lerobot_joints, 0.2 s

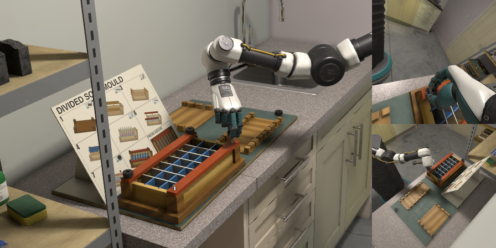R joints 56 20 52 51 -109 -82, 573 -317 128, 0 0 -100, 13 99 0, 18, tips 15 28 124, 24 59 126, 6 61 125, -10 43 56, -22 42 51. Torso joints 451. Base. Camera 1198 1099 815, -30 -87 -39, -94 35 -6
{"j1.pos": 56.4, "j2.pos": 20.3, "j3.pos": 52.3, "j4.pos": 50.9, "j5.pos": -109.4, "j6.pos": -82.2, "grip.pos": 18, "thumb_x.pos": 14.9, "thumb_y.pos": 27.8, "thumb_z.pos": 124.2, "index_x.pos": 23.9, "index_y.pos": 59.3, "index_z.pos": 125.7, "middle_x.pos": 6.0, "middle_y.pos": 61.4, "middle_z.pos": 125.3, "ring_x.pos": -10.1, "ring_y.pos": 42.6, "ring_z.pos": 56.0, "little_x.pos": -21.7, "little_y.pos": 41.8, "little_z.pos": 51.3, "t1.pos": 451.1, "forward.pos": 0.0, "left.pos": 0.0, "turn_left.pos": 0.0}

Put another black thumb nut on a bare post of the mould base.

{"j1.pos": 55.6, "j2.pos": 20.6, "j3.pos": 52.7, "j4.pos": 51.0, "j5.pos": -108.9, "j6.pos": -82.7, "grip.pos": 3, "thumb_x.pos": 16.9, "thumb_y.pos": 45.7, "thumb_z.pos": 119.2, "index_x.pos": 22.1, "index_y.pos": 50.1, "index_z.pos": 122.6, "middle_x.pos": 5.7, "middle_y.pos": 53.6, "middle_z.pos": 122.2, "ring_x.pos": -10.6, "ring_y.pos": 42.1, "ring_z.pos": 56.4, "little_x.pos": -21.3, "little_y.pos": 41.8, "little_z.pos": 51.3, "t1.pos": 451.1, "forward.pos": 0.1, "left.pos": 0.0, "turn_left.pos": 0.0}
